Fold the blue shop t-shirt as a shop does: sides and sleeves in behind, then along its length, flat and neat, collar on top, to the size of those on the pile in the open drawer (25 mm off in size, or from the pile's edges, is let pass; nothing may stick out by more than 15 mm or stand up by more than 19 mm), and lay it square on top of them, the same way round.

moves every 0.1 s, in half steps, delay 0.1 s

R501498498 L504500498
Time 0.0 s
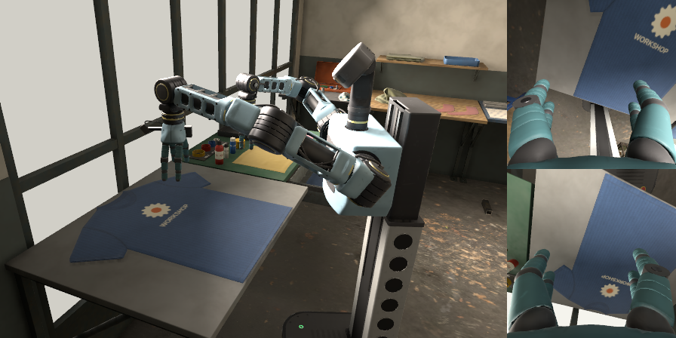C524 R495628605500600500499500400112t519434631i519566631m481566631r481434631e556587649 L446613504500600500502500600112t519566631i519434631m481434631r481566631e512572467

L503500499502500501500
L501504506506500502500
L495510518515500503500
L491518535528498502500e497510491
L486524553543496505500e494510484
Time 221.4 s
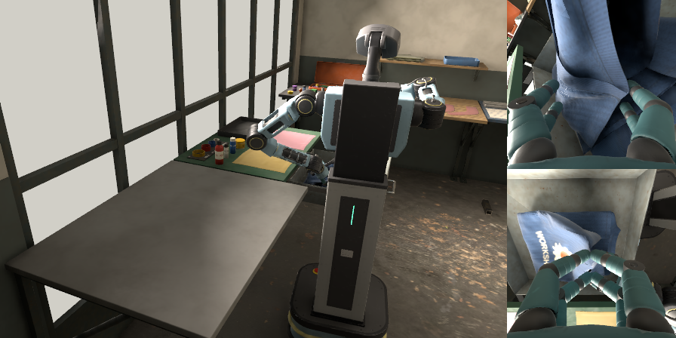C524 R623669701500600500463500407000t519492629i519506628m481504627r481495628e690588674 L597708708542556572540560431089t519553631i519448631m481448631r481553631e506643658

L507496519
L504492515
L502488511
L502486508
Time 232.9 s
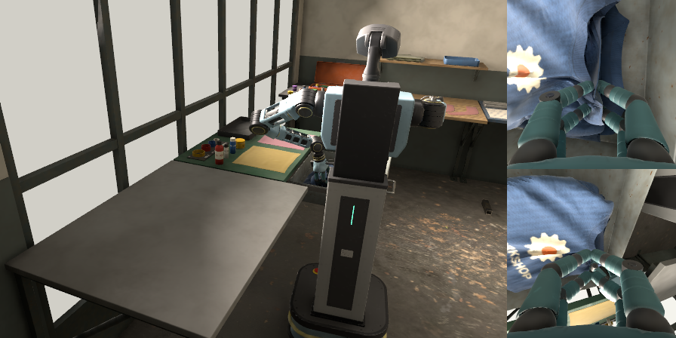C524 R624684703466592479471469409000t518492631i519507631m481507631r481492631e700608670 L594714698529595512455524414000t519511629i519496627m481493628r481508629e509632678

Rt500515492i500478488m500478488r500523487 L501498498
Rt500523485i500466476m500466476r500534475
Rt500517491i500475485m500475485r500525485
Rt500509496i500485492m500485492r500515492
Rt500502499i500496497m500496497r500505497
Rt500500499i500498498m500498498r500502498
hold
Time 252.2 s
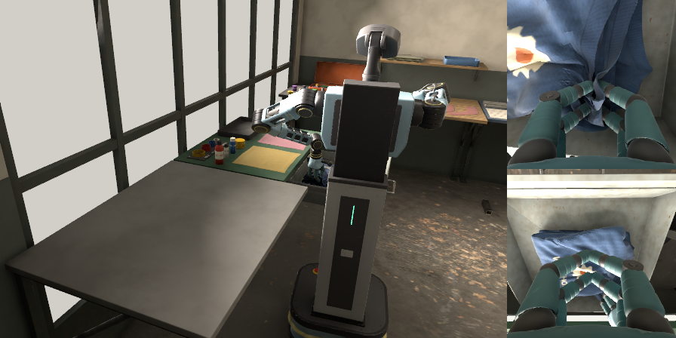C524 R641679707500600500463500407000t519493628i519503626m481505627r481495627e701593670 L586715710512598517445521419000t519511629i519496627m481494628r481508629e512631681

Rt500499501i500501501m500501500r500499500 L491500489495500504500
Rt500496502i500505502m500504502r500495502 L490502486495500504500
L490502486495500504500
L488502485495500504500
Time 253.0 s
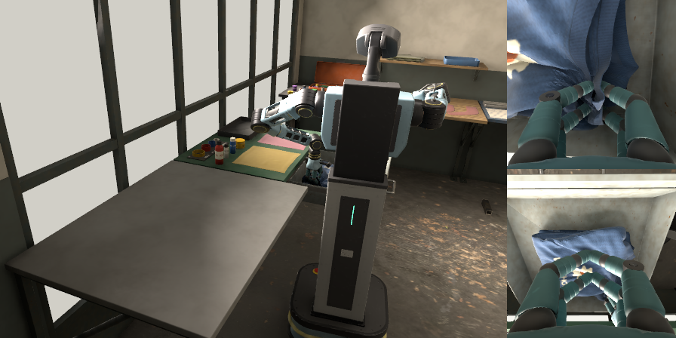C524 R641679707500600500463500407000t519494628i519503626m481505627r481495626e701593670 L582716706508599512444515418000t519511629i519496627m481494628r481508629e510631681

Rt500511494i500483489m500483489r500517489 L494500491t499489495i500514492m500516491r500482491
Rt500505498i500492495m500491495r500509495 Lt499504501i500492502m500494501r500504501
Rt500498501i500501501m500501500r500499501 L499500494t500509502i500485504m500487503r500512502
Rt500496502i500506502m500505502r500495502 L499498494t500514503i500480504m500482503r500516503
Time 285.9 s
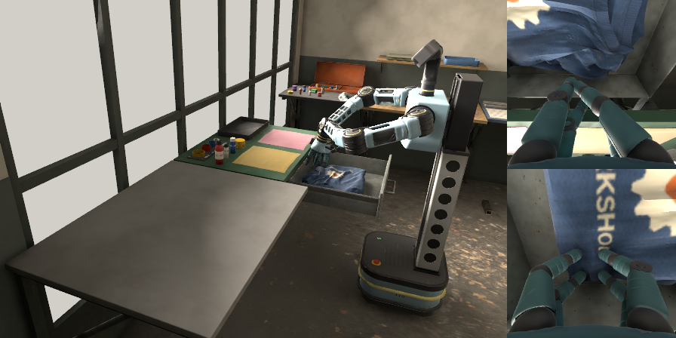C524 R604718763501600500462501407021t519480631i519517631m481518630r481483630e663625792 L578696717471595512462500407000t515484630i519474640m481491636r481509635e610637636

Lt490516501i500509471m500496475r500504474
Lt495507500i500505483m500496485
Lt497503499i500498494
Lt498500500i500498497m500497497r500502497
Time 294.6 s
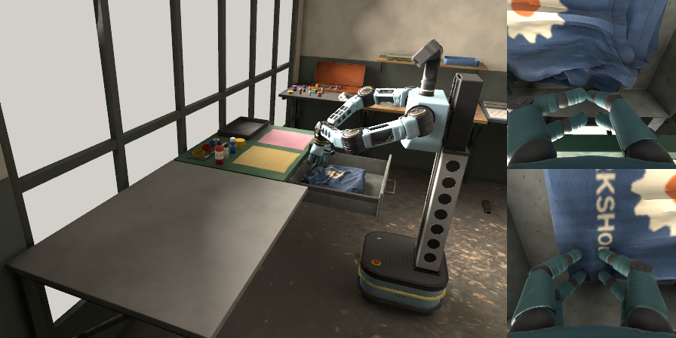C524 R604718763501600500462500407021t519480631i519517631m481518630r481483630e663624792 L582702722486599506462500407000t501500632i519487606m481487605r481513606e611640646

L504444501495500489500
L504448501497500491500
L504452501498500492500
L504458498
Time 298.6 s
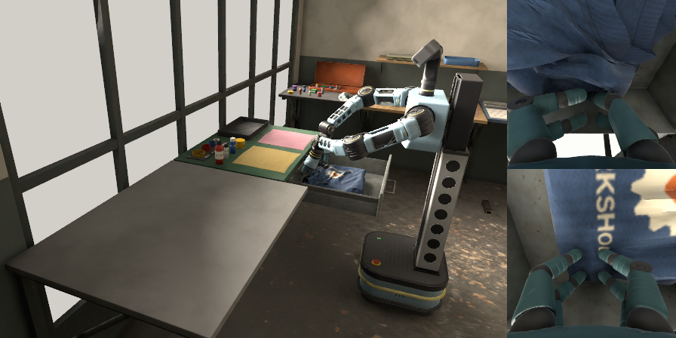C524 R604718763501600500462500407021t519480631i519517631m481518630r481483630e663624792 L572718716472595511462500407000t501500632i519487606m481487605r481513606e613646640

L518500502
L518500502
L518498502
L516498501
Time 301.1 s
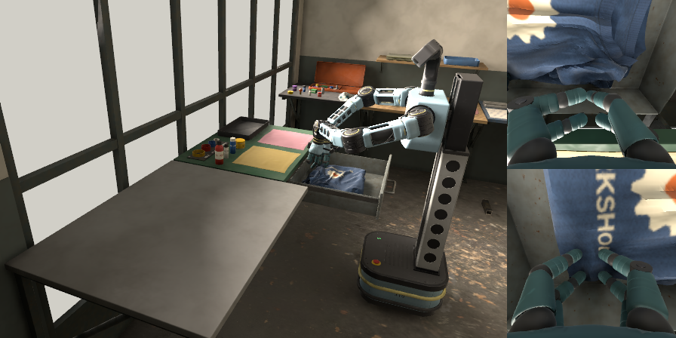C524 R604718763501600500462500407021t519480631i519517631m481518630r481483630e663624792 L582699719490599504462500407000t501499633i519487606m481487605r481513606e610638644

L528446505492500483500
L530450506493500486500
L530456506493500488500
L528462505
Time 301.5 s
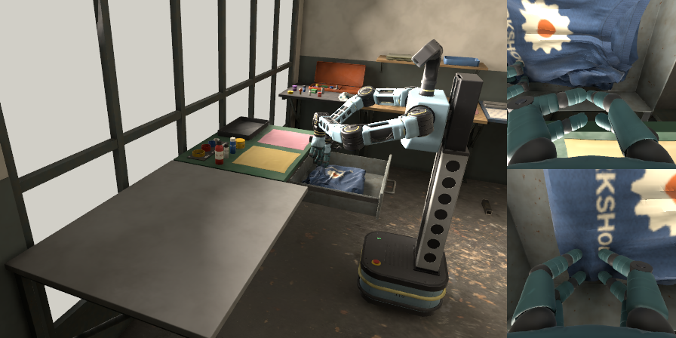C524 R604718763501600500462500407021t519480631i519517631m481518630r481483630e663624792 L586691720498600500462500407000t501499633i519487606m481487605r481513606e610635646

L521472502
L514484500
hold
hold
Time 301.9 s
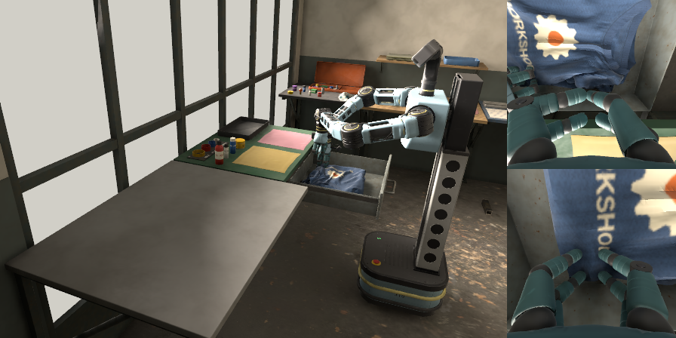C524 R604718763501600500462500407021t519480631i519517631m481518630r481483630e663624792 L589688720500600499462499407000t501499633i519487606m481487605r481513606e609634647

hold
Lt500501500
Lt503510503i500495508m500495508r500505508
Lt507529506i500479522m500479522r500521522
Lt513551502i500460525m500459525r500540525
Lt513552496i500454516m500454516r500546516
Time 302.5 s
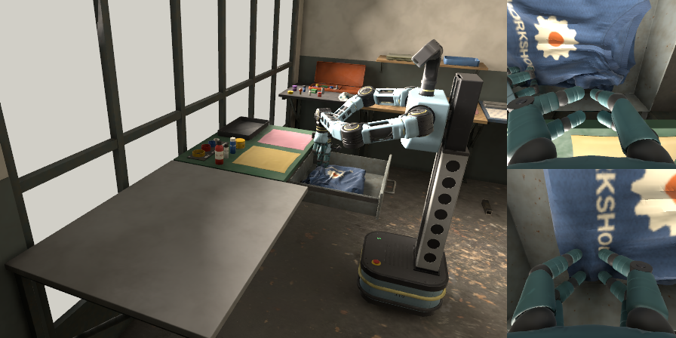C524 R604718763501600500462500407021t519480631i519517631m481518630r481483630e663624792 L589688720500600499462499407028t506519638i519475621m481476620r481525621e609634647

Lt510535494m500467506
Lt505519494m500483500
Li500493499m500493499r500507499
hold
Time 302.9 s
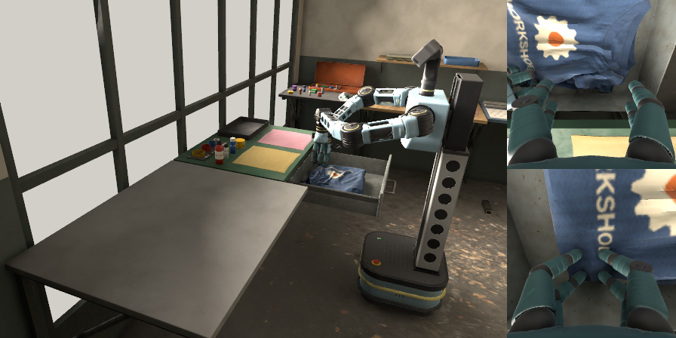C524 R604718763501600500462500407021t519480631i519517631m481518630r481483630e663624792 L589688720500600499462499407112t518564632i519436631m481436631r481564631e609634647

L500498500t501499500i500501500m500501500r500499500
L497500501503500502500t501495501i500508502m500507502r500492502
L493504503504500505500t500496500i500505500m500505500r500495500
L491508503506500506500t500494502i500510503m500510503r500490503
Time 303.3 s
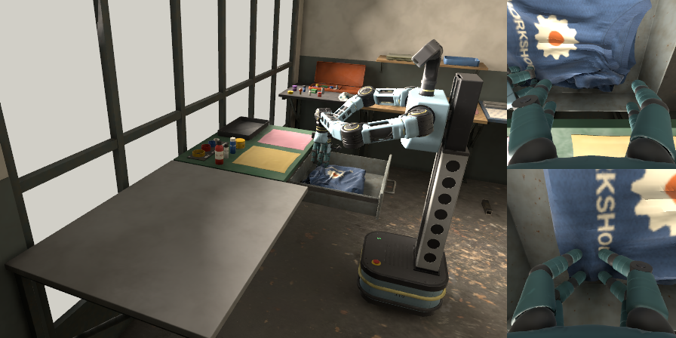C524 R604718763501600500462500407021t519480631i519517631m481518630r481483630e663624792 L588688720499600500462500407107t519562632i519439632m481439632r481561632e609634646

L488510504504500508500t500485503i500523503m500523503r500477503
L487512505504500508500t500498500i500502500m500502500r500498500
L485514504505500511500t500492501i500512501m500512501r500488501
L484516506505500511500t500504498i500493497m500493497r500507497
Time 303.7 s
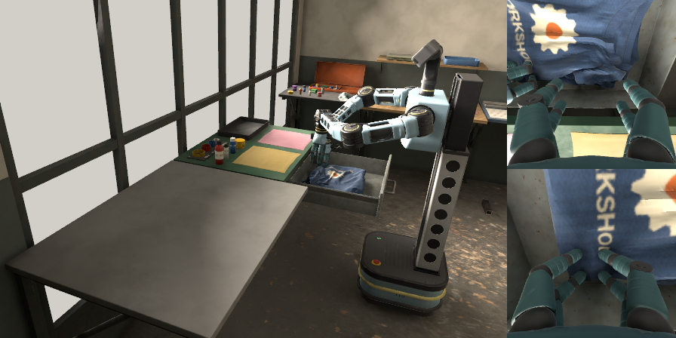C524 R604718763501600500462500407021t519480631i519517631m481518630r481483630e663624792 L586690721495600503462500407088t519554633i519451634m481451634r481549634e610635646

L484518506504500512500t500502498i500495497m500495497r500505497
L484520506504500512500t500502498i500495497m500495497r500505497
L484522506505500511500t500499499i500500499m500500499r500500499
L484524506505500511500t500497499i500503499m500503499r500497499
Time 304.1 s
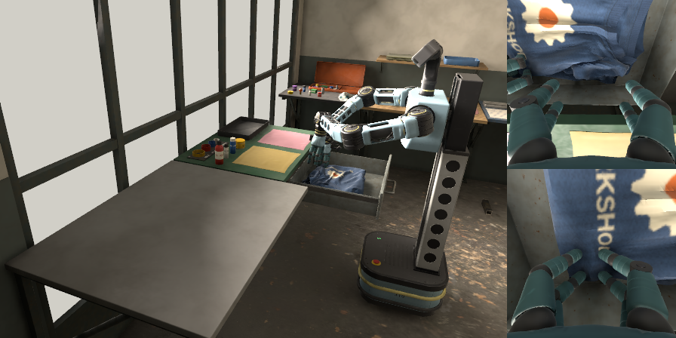C524 R604718763501600500462500407021t519480631i519517631m481518630r481483630e663624792 L583693723489599505462500407091t519555631i519448631m481448632r481552631e610636646

L484524506505500511500t500496500i500504500m500504500r500496500
L484526506505500511500t500495500i500504500m500504500r500496500
L487526505503500509500t500495500i500505500m500504500r500495500
L487526505503500509500t500495500m500504500
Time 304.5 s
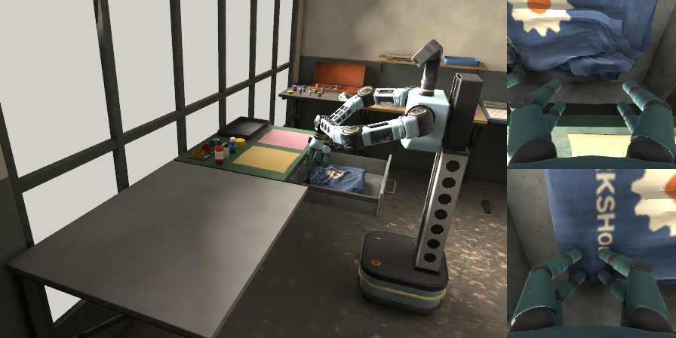C524 R604718763501600500462500407021t519480631i519517631m481518630r481483630e663624792 L580697724484598507462500407081t519549631i519452631m481452631r481548631e610638646

L488526504504500508500t500495500i500504500m500504500r500496500
L488528504504500508500t500495500i500505500m500504500r500495500
L491528503503500507500t500495500i500505500m500504500r500495500
L491528503503500507500t500495500i500505500m500504500r500495500
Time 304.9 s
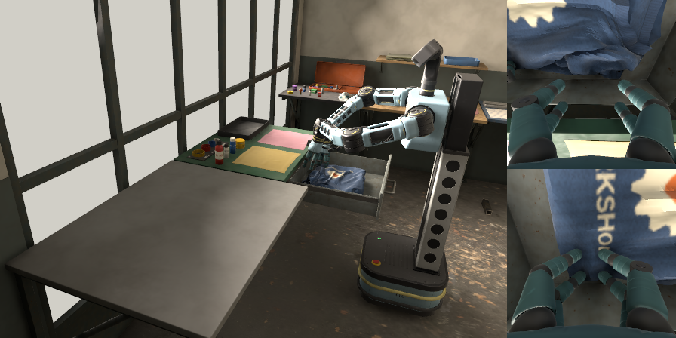C524 R604718763501600500462500407021t519480631i519517631m481518630r481483630e663624792 L578702725480597509462500407070t519543631i519457631m481456631r481543631e611640647

L493526503t500495500i500505500m500504500r500495500
L493524503502500504500t500499500i500502500m500501500r500498500
L493522503502500504500t500493499i500511499m500512499r500489499
L496520502t500499500i500501500m500503500r500499500
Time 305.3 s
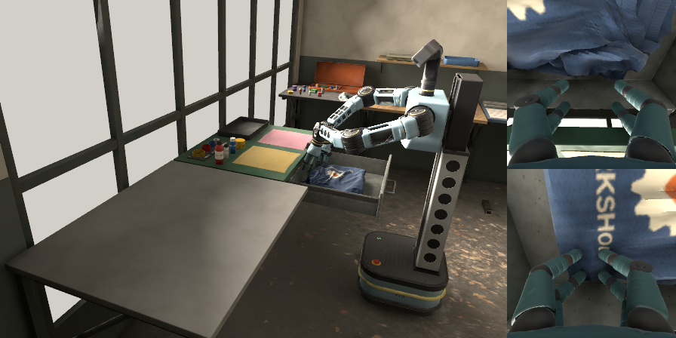C524 R604718763501600500462500407021t519480631i519517631m481518630r481483630e663624792 L577706725477597510462500407059t519538631i519463631m481461631r481537631e612641648

L496518502t500494499i500508499m500508499r500492499e501498506
Lt500502500i500497500m500497500r500504500e501498506
Lm500497500
hold
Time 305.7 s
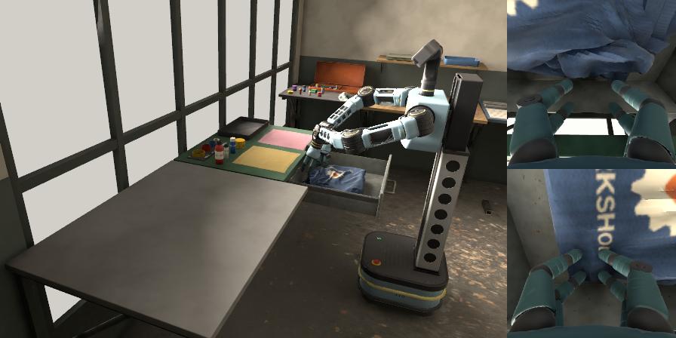C524 R604718763501600500462500407021t519480631i519517631m481518630r481483630e663624792 L576708726477597510462501407056t519537631i519465631m481464631r481536631e612641648

L501500498r500502500
hold
Li500499500
hold
L502502497499500502500
L502506497
L502512497
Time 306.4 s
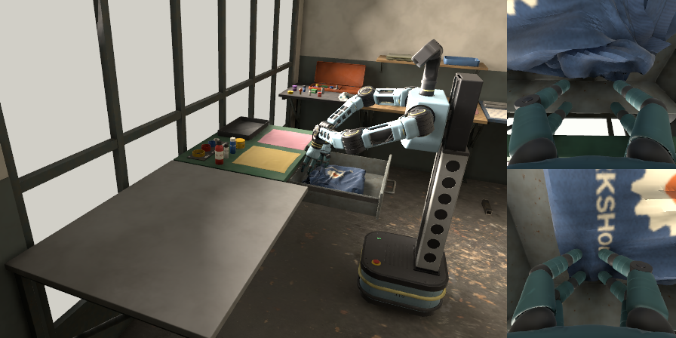C524 R604718763501600500462500407021t519480631i519517631m481518630r481483630e663624792 L576709725476597510462500407059t519538631i519462631m481462631r481538631e612642648

L502514497
L505516496498500499500
L507518497499500497500
L508518496498500496500
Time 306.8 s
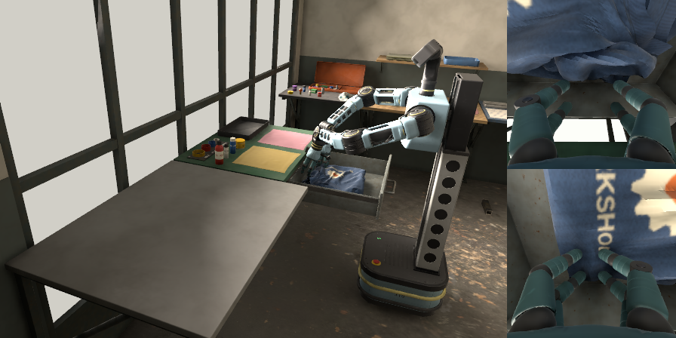C524 R604718763501600500462500407021t519480631i519517631m481518630r481483630e663624792 L576711725476597509462500407059t519538631i519462631m481462631r481538631e613643649

L511518495499500494500
L511518495497500493500
L513518495497500491500
L513516495497500491500
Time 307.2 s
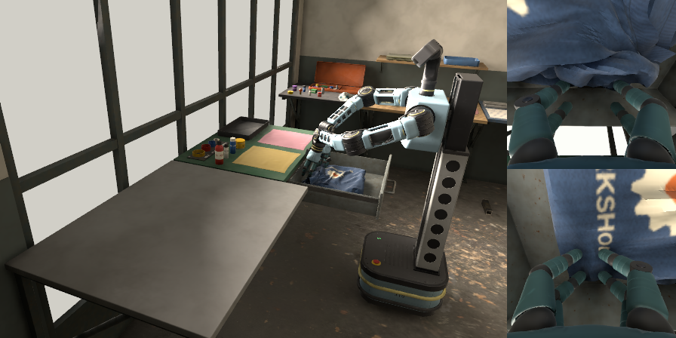C524 R604718763501600500462500407021t519480631i519517631m481518630r481483630e663624792 L578714725479598508462500407059t519538631i519462631m481462631r481538631e613644649

L514514493495500489500
L513512495495500489500
L512512493495500489500
L511510495497500491500
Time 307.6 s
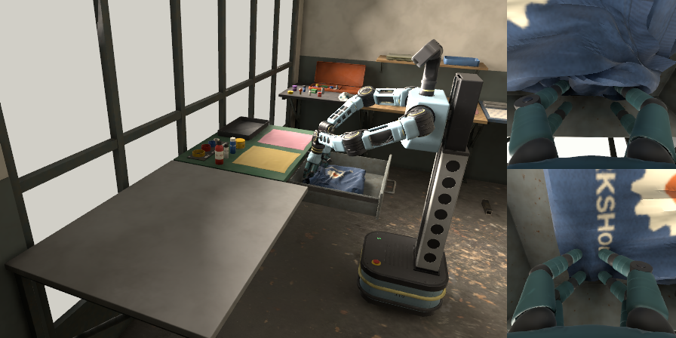C524 R604718763501600500462500407021t519480631i519517631m481518630r481483630e663624792 L579717724485599506462500407059t519538631i519462631m481462631r481538631e614645651

L508508496497500491500
L507504497
hold
hold
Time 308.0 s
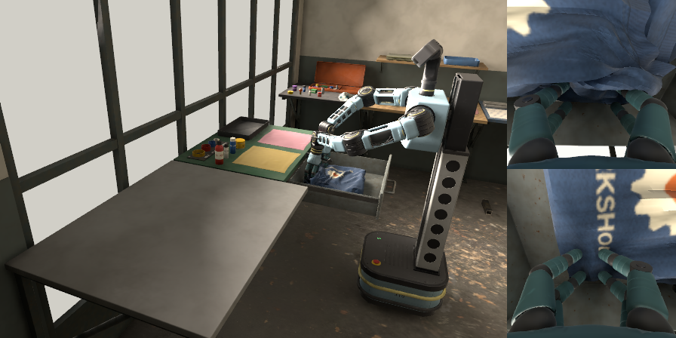C524 R604718763501600500462500407021t519480631i519517631m481518630r481483630e663624792 L581718723490599504462500407060t519538631i519462631m481462631r481538631e614645652

Lt500500501
hold
Li500499501
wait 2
L501502498
Li500499500
hold
Lt500500499
L501504498
hold
Lt500501500
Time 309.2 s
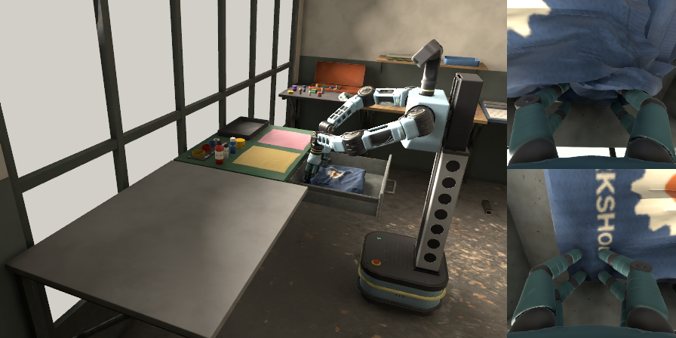C524 R604718763501600500462500407021t519480631i519517631m481518630r481483630e663624792 L581718723490599504462500407060t518538631i519462631m481462631r481538631e615645652

L503502499i500499500
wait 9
L500498500
L497492501501500503500t500500501
L496486502
L493480503
L494476501501500503500
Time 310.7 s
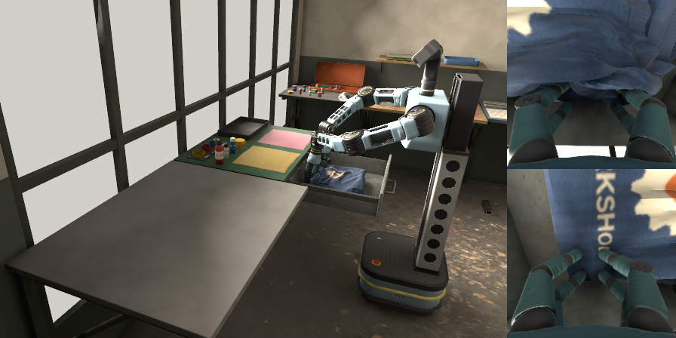C524 R604718763501600500462500407021t519480631i519517631m481518630r481483630e663624792 L580717724489599504462500407061t518538632i519462631m481462631r481538631e614645652

L496472502
L500466500t500500499i500501500
L501458498500500500500
L505450496499500497500
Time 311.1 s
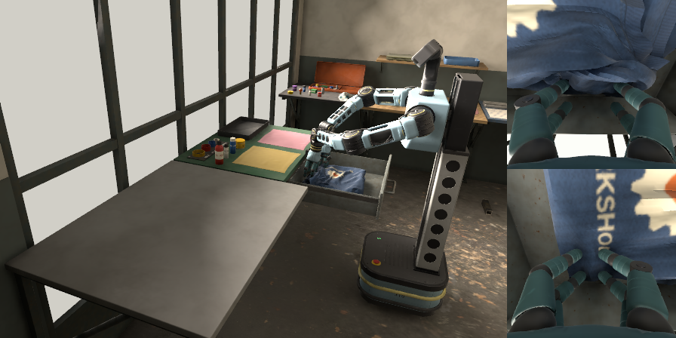C524 R604718763501600500462500407021t519480631i519517631m481518630r481483630e663624792 L580712724489599504462500407061t518538631i519462631m481462631r481538631e613643651

L508446496498500496500
L516452494497500493500
L523460491497500493500
L533472486496500492500
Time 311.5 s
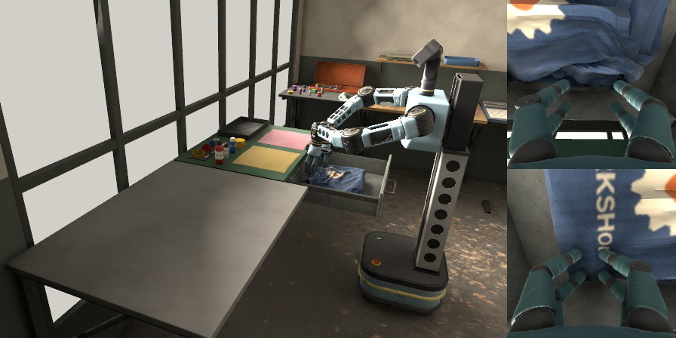C524 R604718763501600500462500407021t519480631i519517631m481518630r481483630e663624792 L581705723491599504462500407060t518538631i519462631m481462631r481538631e612640649

L544480481496500492500
L551488479497500491500
L551492479
L547500481497500493500
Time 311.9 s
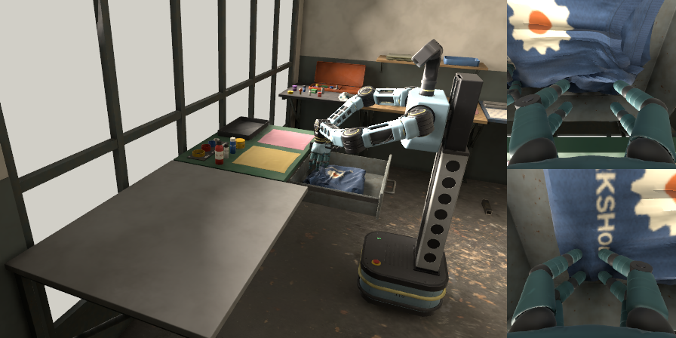C524 R604718763501600500462500407021t519480631i519517631m481518630r481483630e663624792 L588702721495600502462500407060t518538631i519462631m481462631r481538631e611640646

L541506482497500493500
L537512484497500493500
L534516485
L531518487498500496500
